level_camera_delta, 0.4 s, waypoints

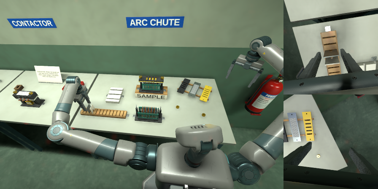R 611 646 696, 0 100 0, 73 0 -68, 128. L -480 835 678, 0 100 0, 13 0 99, 66. Base. Camera 923, -4 73 68, 100 6 0

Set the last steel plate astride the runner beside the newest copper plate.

R500500500 L500500500500500500477 B500500500
